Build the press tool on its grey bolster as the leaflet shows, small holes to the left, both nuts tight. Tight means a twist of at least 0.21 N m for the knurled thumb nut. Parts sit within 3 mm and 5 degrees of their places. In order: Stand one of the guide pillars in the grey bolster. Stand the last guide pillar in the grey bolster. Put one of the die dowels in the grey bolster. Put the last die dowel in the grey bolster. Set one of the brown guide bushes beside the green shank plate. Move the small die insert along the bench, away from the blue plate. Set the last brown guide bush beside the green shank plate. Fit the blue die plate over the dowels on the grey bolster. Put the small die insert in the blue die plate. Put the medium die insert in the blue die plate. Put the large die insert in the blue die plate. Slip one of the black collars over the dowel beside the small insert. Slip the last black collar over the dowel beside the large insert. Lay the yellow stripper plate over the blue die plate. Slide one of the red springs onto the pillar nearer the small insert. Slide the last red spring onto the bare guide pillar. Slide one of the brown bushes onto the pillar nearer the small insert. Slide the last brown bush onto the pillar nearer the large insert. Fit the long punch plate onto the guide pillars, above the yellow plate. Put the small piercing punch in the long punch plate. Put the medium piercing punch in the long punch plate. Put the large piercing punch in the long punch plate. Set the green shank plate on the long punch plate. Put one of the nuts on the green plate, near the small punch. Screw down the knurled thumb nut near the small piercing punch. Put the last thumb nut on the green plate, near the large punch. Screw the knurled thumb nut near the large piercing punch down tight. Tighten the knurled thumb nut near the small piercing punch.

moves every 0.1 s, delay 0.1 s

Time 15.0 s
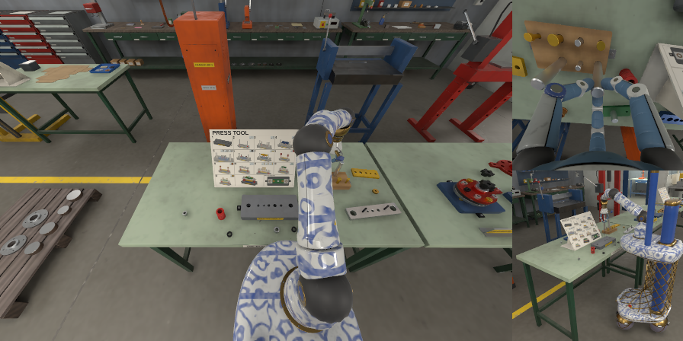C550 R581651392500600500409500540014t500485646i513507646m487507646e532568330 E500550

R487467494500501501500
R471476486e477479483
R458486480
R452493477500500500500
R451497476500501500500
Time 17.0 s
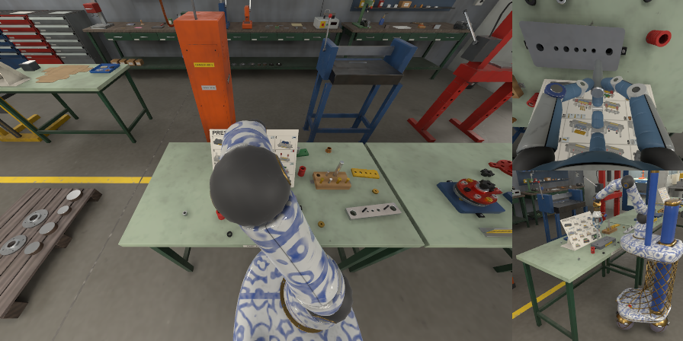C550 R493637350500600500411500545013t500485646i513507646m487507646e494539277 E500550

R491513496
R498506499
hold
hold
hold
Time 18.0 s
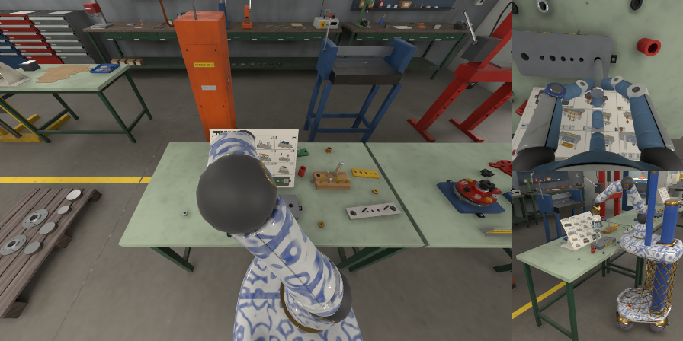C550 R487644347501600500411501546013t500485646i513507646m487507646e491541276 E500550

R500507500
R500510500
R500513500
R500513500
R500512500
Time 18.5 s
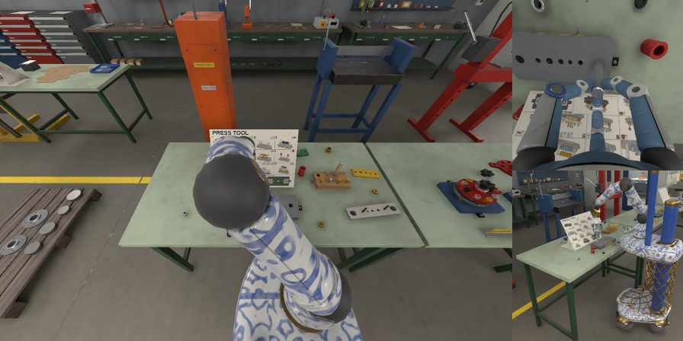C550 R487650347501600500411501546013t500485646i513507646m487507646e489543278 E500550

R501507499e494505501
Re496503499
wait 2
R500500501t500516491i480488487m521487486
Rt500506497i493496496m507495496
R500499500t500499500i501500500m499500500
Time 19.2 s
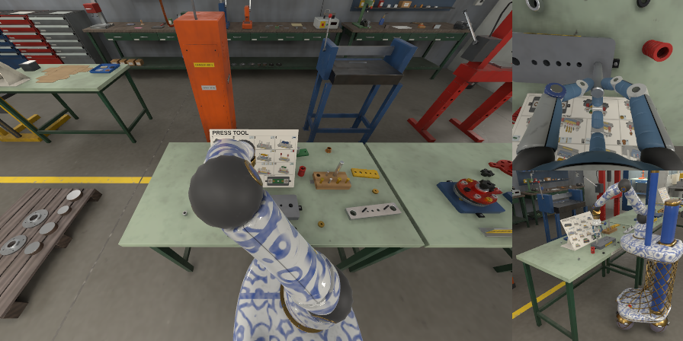C550 R487653347501600500411501546014t500485646i513507646m487507646e487544279 E500550

Rt500499500i501501500m499501500
Rt500498500i501501500m499501500
Rt500498500i501501500m499501500
Rt500495500i505503500m495503500
Rt500494500i505503500
Rt500496500
hold
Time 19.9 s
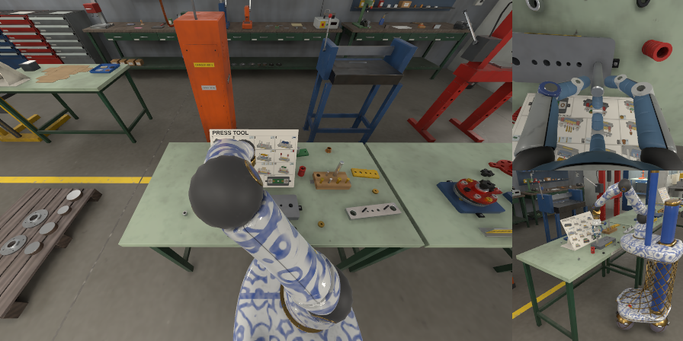C550 R487653347501600500411501546028t500478646i519511646m481511647e487544279 E500550

Ri501501500
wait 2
R500499500
R500497500
R500489500
R501479500
R505468501
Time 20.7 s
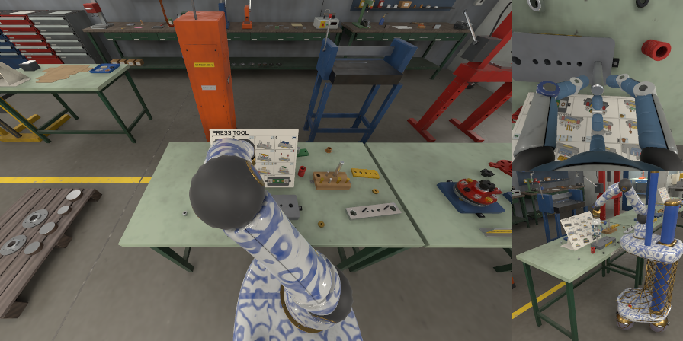C550 R488651347501600500411501546030t500477646i520512646m480511647e488544278 E500550

R513462505
R528469511
R542481517e514495511
R550492521e510500518
R553498522e510503523
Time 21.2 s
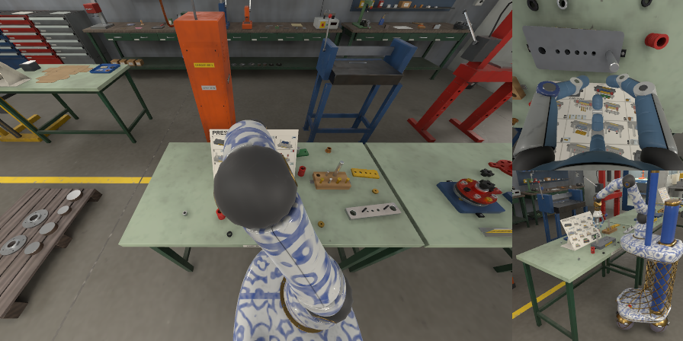C550 R498636351501600500411501546031t500477646i520512646m480511647e497538278 E500550

R554501521e511504526
R554501521e511505527
R553500521e512506529
R553500521e513508530
R553501521e515510531
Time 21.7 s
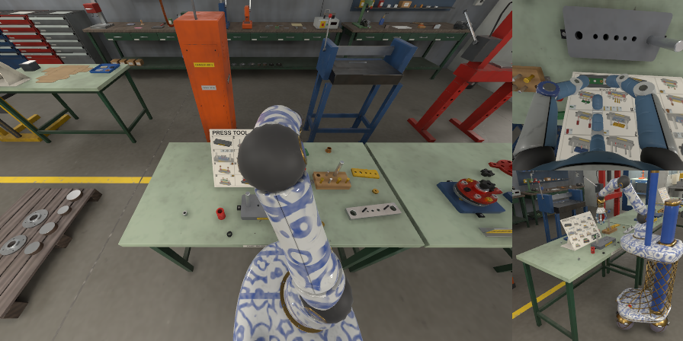C550 R526635362501600499411501546031t500477646i520512646m480511647e503540292 E500550

R553501521501500500500e518512531
R553500521e520513531
R554500521e523515531
R553501521e526516531
R553501521e528518530
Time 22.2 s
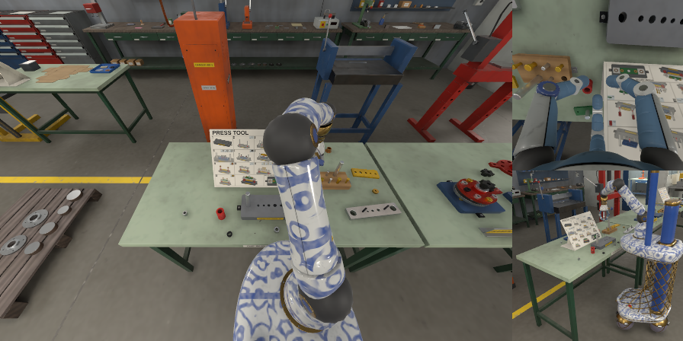C550 R555636373500600499411500546031t500477646i520512646m480511647e513547309 E500550

R553500521e531520529
R553500522
R553501522501500500500
R553501521
R552502521
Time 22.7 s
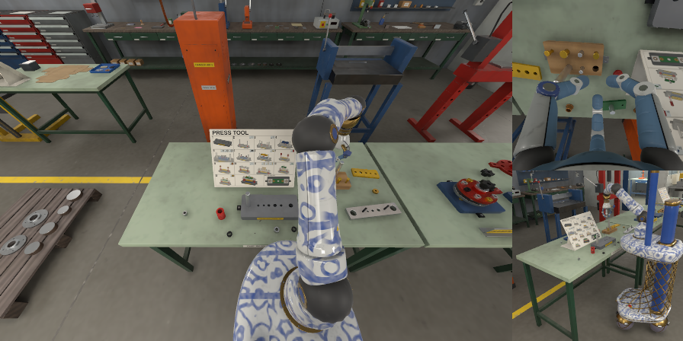C550 R583636385500600499411500545031t500477646i520512646m480511647e531558324 E500550

R547504520
R533512514
R517517508e514518508
R505512504
hold
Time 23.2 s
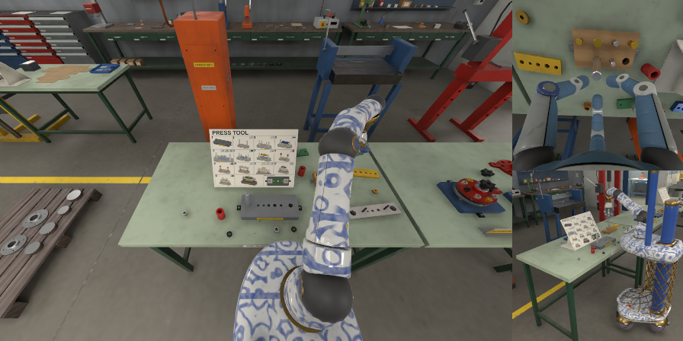C550 R603641393499600499411500545031t500477646i520512646m480511647e550572331 E500550

R500500500
hold
hold
hold
R500506499
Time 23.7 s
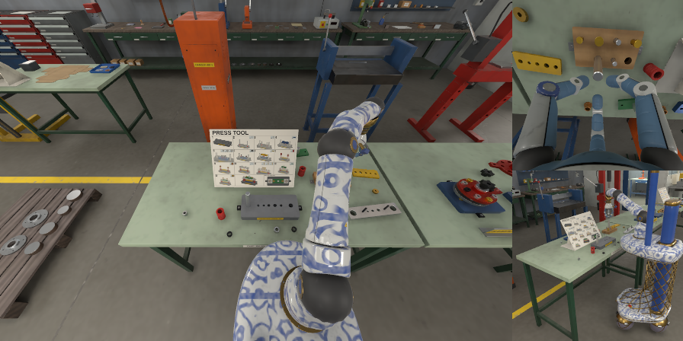C550 R603642393500600500411500545031t500477646i520512646m480511647e550573332 E500550

R499514498
R499520498
R499522499
R500518500
R500513500
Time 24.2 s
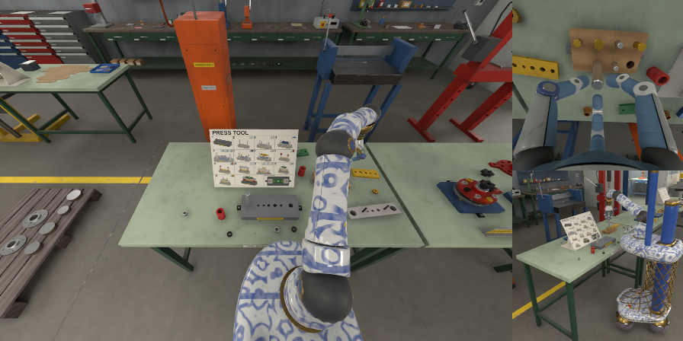C550 R603650392500600500411500546031t500477646i520512646m480511647e549574333 E500550

R500506500
hold
hold
Rt500502500i498499500m503499500
Rt500507500i493496500m508496500
Rt500511500i490494500m511494500
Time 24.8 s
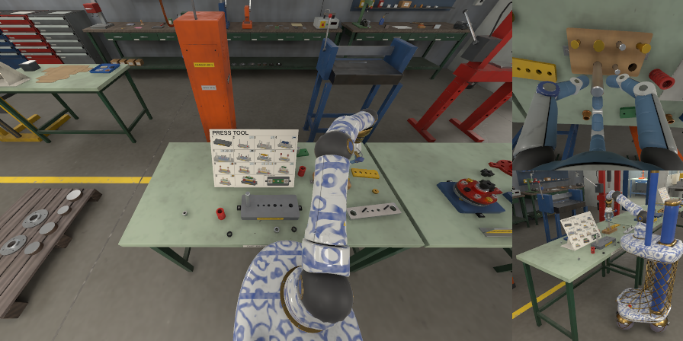C550 R603653392500600500411500546030t500477646i520512646m480511647e549575333 E500550

Ri493496500m504497500
Rt500504498i493496496m508495496
Rt500512492i483490488m518489487
Rt500517488i477486482m525485481
Rt500514492i482490488m519489487
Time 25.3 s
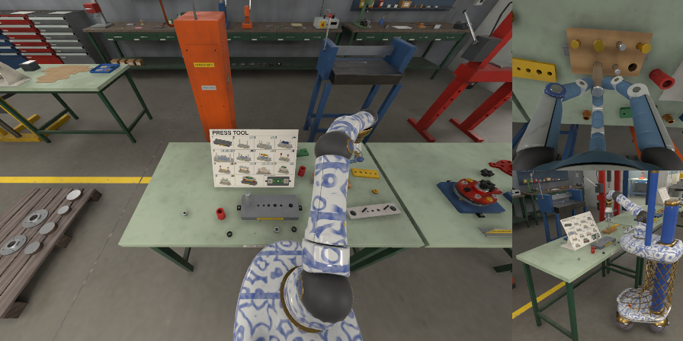C550 R603653392500600500411500546015t500484646i513508646m487508647e549575333 E500550

R500497500i483491489
R500489500
R500479499
R499468498
R496461497t500516491i480489487m521487485e496487494
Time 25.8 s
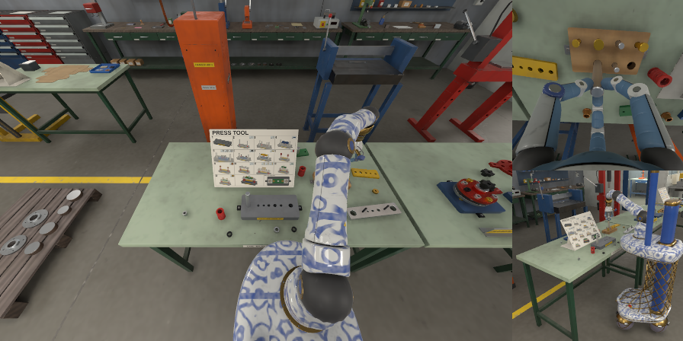C550 R603651392500600500411500546014t500484645i513507645m488507646e549574332 E500550

R484462489t500518490i478488485m523486483
R471467480t500520488i475487482m525484480
R461479472
R456492468
R453500467t500520489e459469472
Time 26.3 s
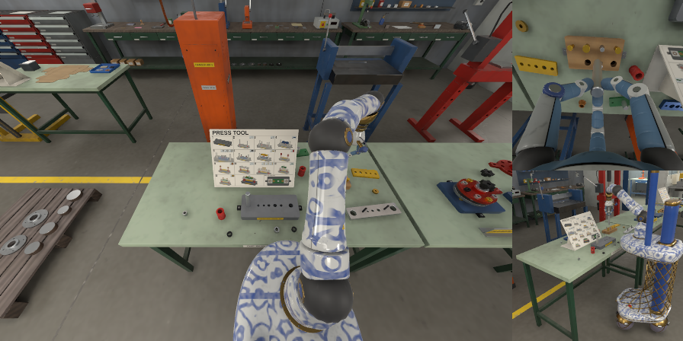C550 R593633385500600501411500546014t500485645i513507645m488507646e538560325 E500550

R453501467e463473470
R453501467e468475467
R454501467e472476465
R453501467e476478463
R453501467e481479460
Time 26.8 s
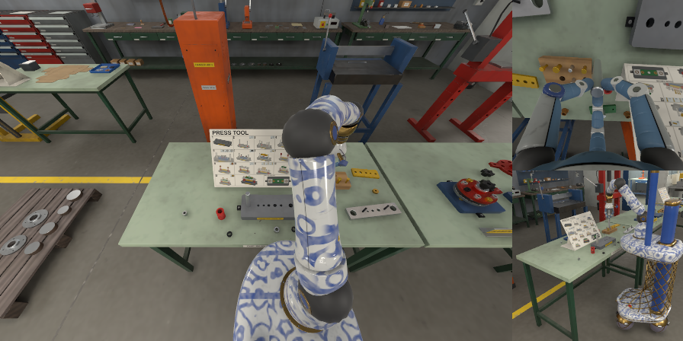C550 R568633368500600501411500546014t500485645i512507645m488507646e519544308 E500550

R453501466e486481459
R454502467e491483459
R456508469e494487464
R462515473e495492474
R475520482
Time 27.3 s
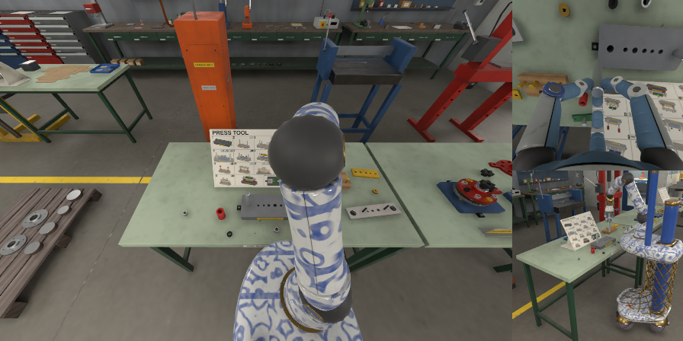C550 R544635351500600501411500546014t500485645i512507645m488507646e513534286 E500550

R488520492
R497512498
hold
R500499499
hold
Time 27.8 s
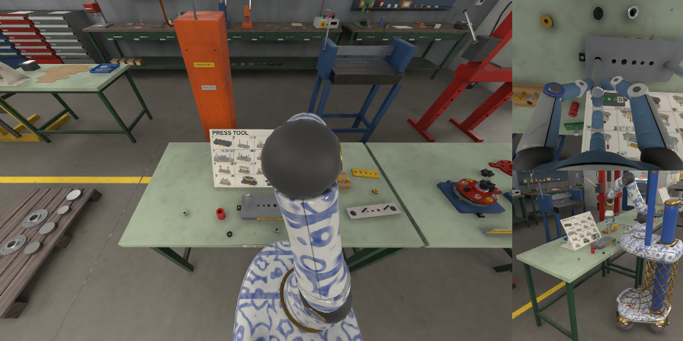C550 R538643346500600500411500546013t500485645i512507645m488507646e510535285 E500550

Ri476486483m525484481
hold
R500500500
R500503500
R500506501
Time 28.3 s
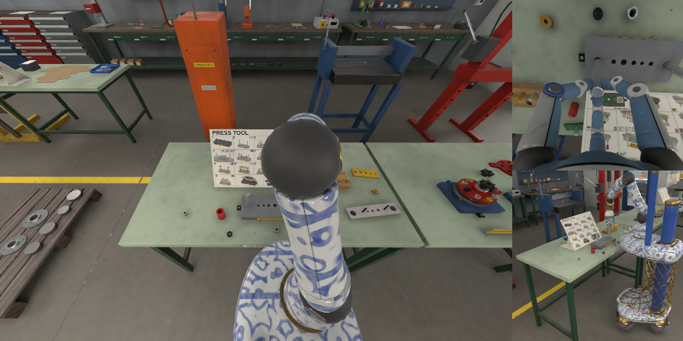C550 R537644346500600500411500545014t500485645i513507645m488507646e510535285 E500550

R500507501
R500509500
R500511500
R500513500
R500514500
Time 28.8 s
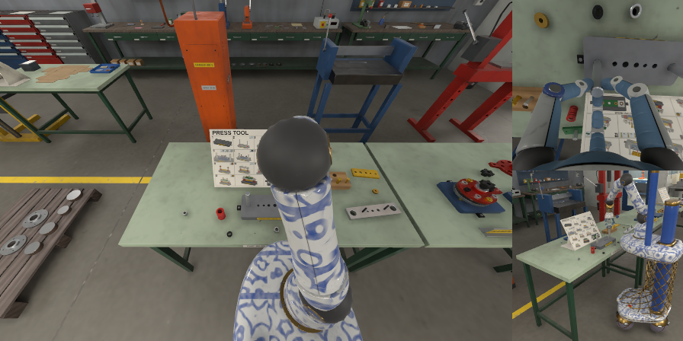C550 R537649347500600500411500546014t500485645i513507645m488507646e509536288 E500550

R500510500
R500504500
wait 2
R500500500t500511495i487493493m513491492
Rt500501500i499500500m501500500
Rt500499500i501500500m499500500
R500500500t500498500i501501500m499501500
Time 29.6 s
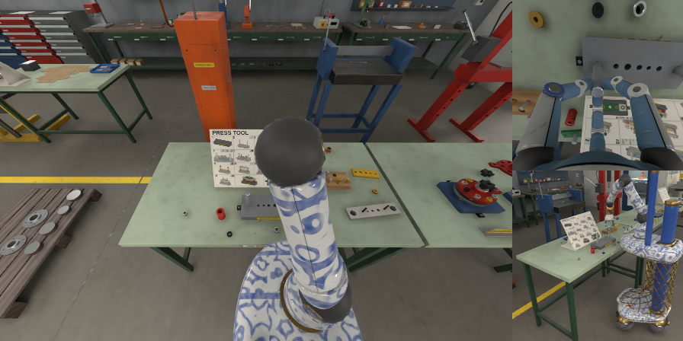C550 R537653347500600500411500545016t500483646i513508646m486508646e508538291 E500550

Ri501500499
hold
Rt500500499
R500499500
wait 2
R500494500
R500484500e500495489
R503473501e503493485
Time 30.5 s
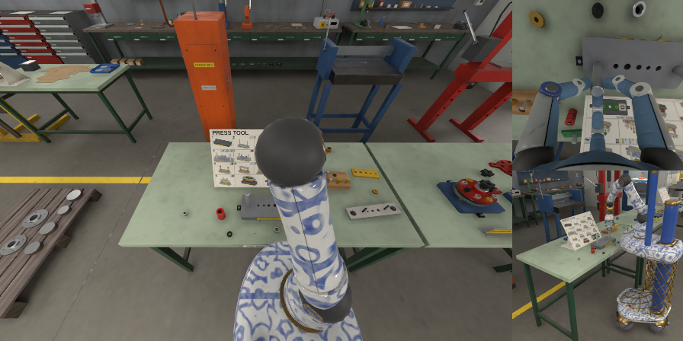C550 R537652347500600500411500545019t500481645i515508645m486509646e509537290 E500550

R506464505i500501500m499500499
R517469514t500500501i501501501m497501500
R530483525t500499501i502502501
R540497534
R543507537t500499501i502501501m498501501e506523548
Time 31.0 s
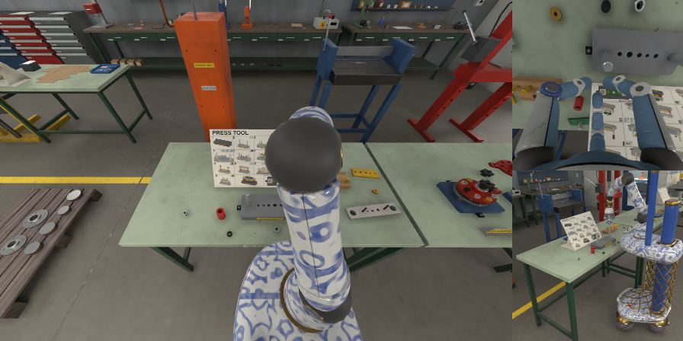C550 R544638353500600500411500546021t500481646i516509646m484509646e512536289 E500550

R544511536t500499501e510526548
R543512536501501499500e516527545
R543512537e522527542
R543512536e526529539
R544513536e530531536
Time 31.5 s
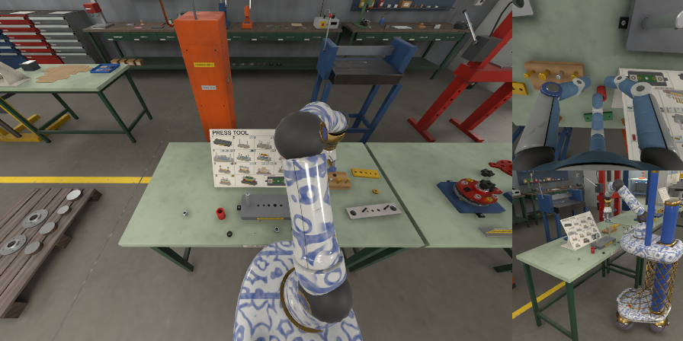C550 R567643372500600499411501546024t500480647i517510647m482510647e519549314 E500550

R543512536e534533533
R541517535e535535529
R536524531501501500500e534538526
R526528522e527532519
R514528512502500500500e514521511
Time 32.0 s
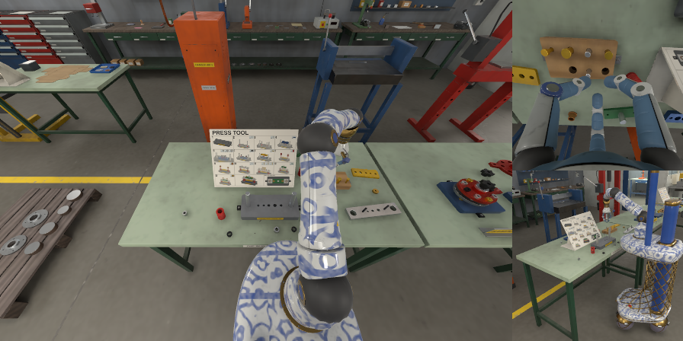C550 R586650388500600499411501546025t500480647i517510647m482510647e536568331 E500550

R505520505
R501509502
R500502500
hold
hold
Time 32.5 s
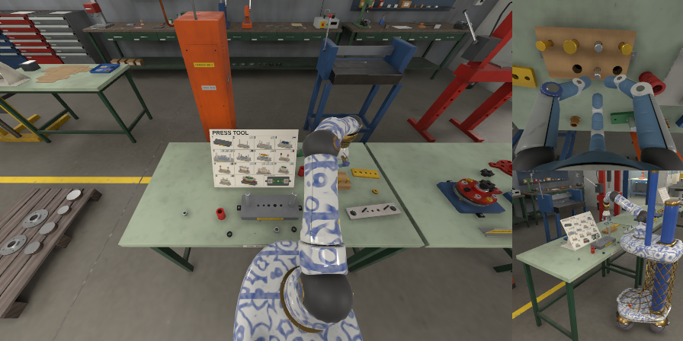C550 R592660393500600500412500547025t500480647i517510647m482510647e540575334 E500550

R500506500t500501500i499500500m501500500
R500514499
R501520499
R500521499
R500517499
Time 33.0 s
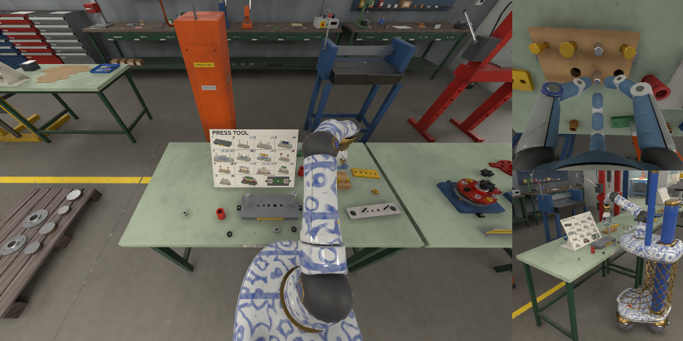C550 R592665392500600500412500547023t500481647i517510647m483510647e541576335 E500550

R500511500
R500505500
hold
hold
hold
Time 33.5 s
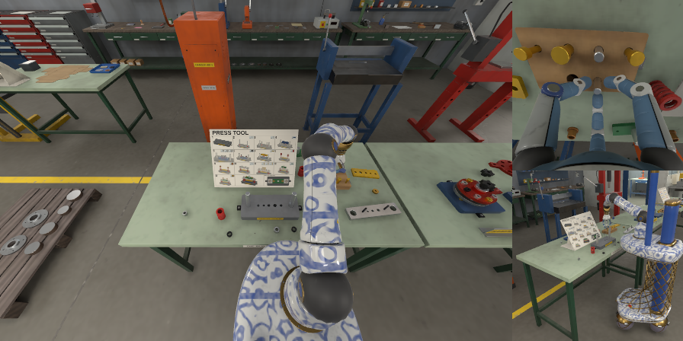C550 R592671392500600500412500547023t500481647i517510647m483510647e541579336 E500550

R500500500t500503500i498499500m503498500
Rt500505500i496498500m505497500
Rt500505500
Rt500505500i496497500m505497500
Rt500505500i496497500m505497500
Rt500505500i496497500m505497500
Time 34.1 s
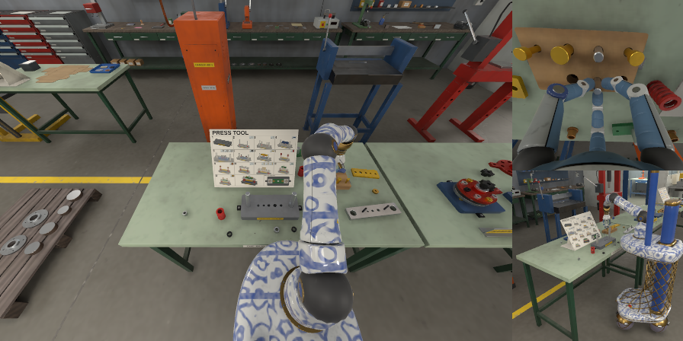C550 R592671392500600500412500547013t500486647i513508647m488507647e541579336 E500550

Rt500500499i495498500m501499500
Rt500505497i494497496m507495495
Rt500514492i483491489m518489488
Rt500521488i476486482m526485480
R500498500t500517491i481489487m522488485
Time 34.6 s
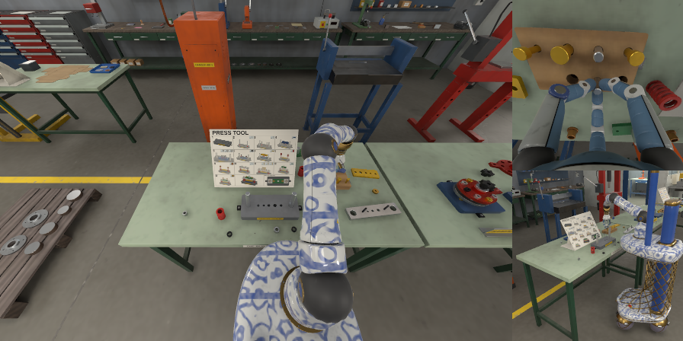C550 R592671392500600500412500547007t500489646i510505646m490506647e541579336 E500550

R500490500
R500480500
R499470499e496488495
R495465497
R482466491t500517490i480488485m522486484
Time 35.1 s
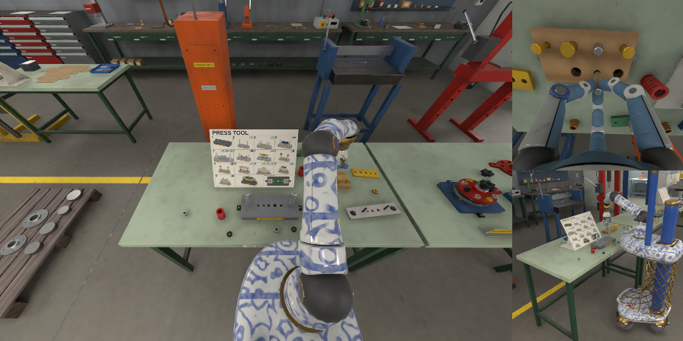C550 R592661392500600500412500547006t500489646i509505646m490506647e540575334 E500550

R468471485500499500500t500516491i481489487m521487485
R457484479t500518490i479488485m523486483
R452495476499499500500t500520488i476486482m526485480e463475480
R450501475t500522486i474485479m528483477e463479479
R449502476499498501500e466481477
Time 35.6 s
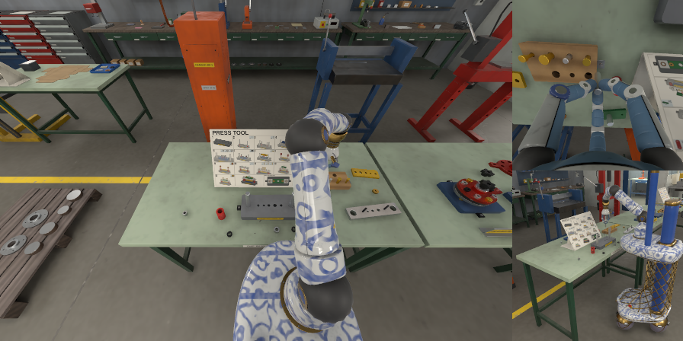C550 R572652383500600501411500546006t500490646i509505646m490506647e526560325 E500550

R450502475
R450502475499498500500
R450502476
R450501476499499500500e475486473
R450501476499499501500t500519488i477486482m525484480e477488472
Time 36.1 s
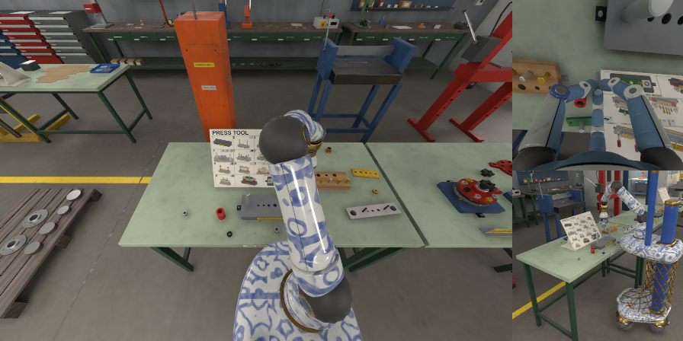C550 R546653370501600501410500543005t500490646i509505646m490506646e510550311 E500550

R450502475499498501500t500520488i476486481m527483479e480489472
R451502476t500522486i474485479m528483477e482490472
R450501476499499500500e483491472
R451501476499499500500t500519488i477487482m525484480e484493472
R452502476t500517490i480488485m523486483e486495473
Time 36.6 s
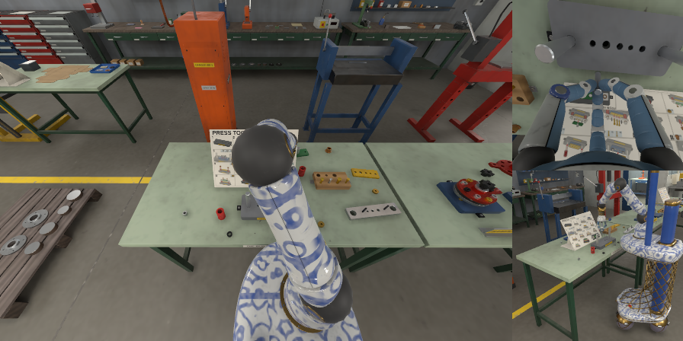C550 R520654357500600501409500541005t500490646i509505646m490506646e499544295 E500550

R453505477499498501500t500515492i482489488m521487486e486497477
R457509479
R471515486m521487485
R486518493t500517491i480489486m522486484
R496512498t500519488i478487483m524485481
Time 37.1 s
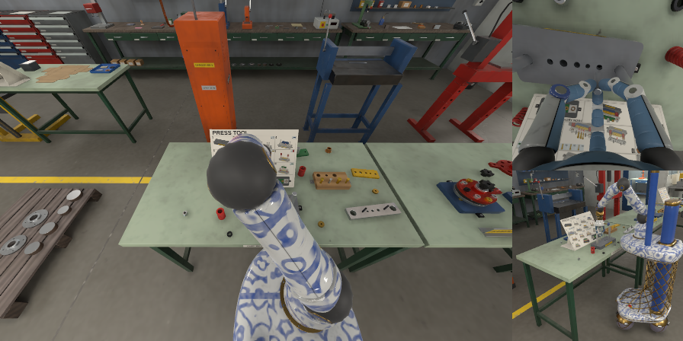C550 R499659347500600500408500539006t500489646i510505646m490506647e492543285 E500550

Rt500521487i475486481m527483478
Rt500520488i477487482m525484480
Rt500515491i482489487m521487485
hold
R501502500501500500500
R501504499502500499500
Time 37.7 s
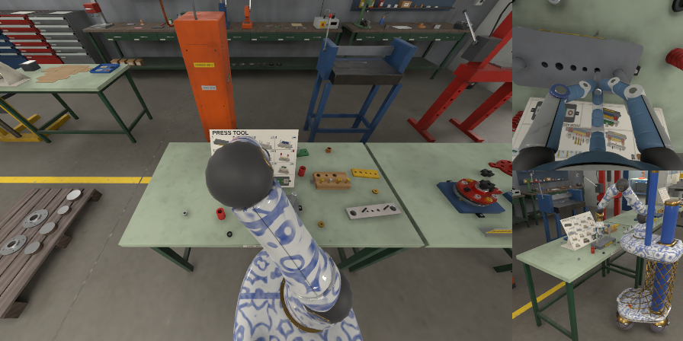C550 R499661347500600500408500539006t500489646i510505646m490506647e491544286 E500550

R501506499502500499500
R501507499
R501508500
R500508500
R500510500
